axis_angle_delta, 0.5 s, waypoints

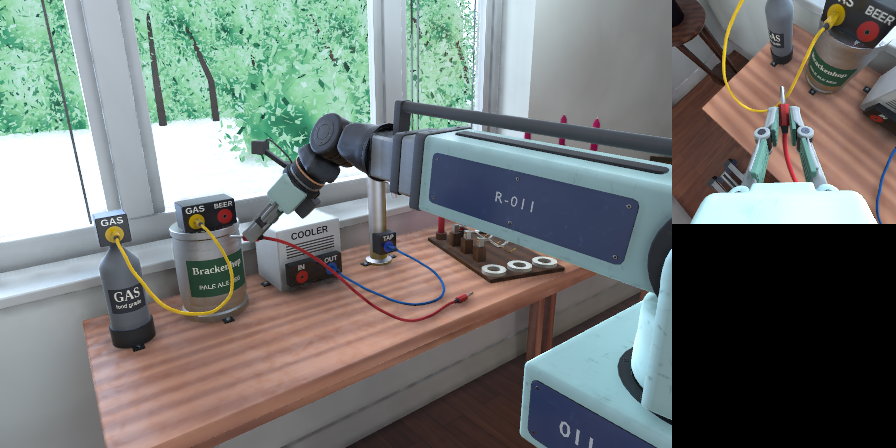R 228 -629 1031, 48 -54 -69, -75 -66 0, 13. Base. Camera 502 115 1269, -49 -82 -29, -85 52 -5

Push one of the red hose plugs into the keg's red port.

position: -1.5 -5.3 0.5; rotation: 0.01 0.00 -1.00 24.8; gripper: 0.0
base: 0.0 0.0 0.0
